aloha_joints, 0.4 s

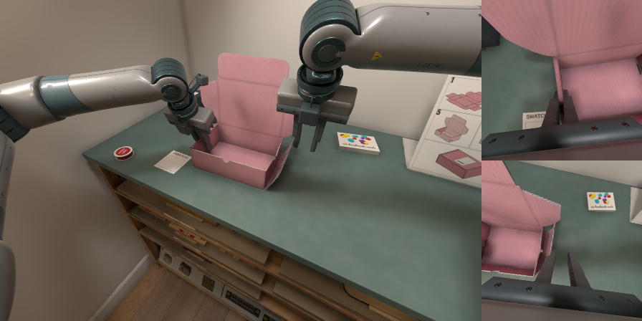R joints 112 22 -88 113 -89 96 -77, 566 -50 135, 36 -8 -93, -22 -98 0, 29. L joints 98 50 -89 115 79 -81 53, 635 240 33, 37 -8 -92, -21 -98 0, 9. Torso joints 549. Base. Head 12 40. Camera 136 18 424, 75 16 -65, 21 -98 0
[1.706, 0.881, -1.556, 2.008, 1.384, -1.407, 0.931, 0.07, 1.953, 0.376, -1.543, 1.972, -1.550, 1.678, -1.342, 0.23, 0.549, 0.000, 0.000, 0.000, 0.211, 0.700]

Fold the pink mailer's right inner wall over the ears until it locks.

[1.692, 0.881, -1.561, 2.003, 1.383, -1.395, 0.923, 0.03, 1.959, 0.260, -1.552, 1.855, -1.549, 1.671, -1.342, 0.43, 0.549, 0.000, 0.000, 0.000, 0.212, 0.700]
